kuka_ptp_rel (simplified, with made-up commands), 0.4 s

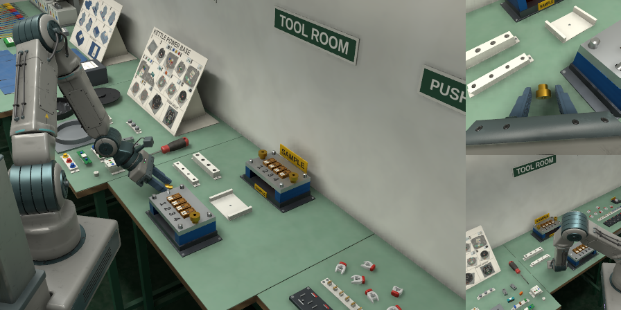R joints -21 44 -27 135 -101 25 0, 435 -172 21, 16 -68 -72, -97 -23 0, 42. Torso joints 511. Base. Camera -789 -606 943, 83 15 -53, 18 -98 0

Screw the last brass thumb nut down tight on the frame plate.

PTP_REL {A1 0.27, A2 0.72, A3 0.34, A4 -0.30, A5 -0.68, A6 0.09, A7 0.98}
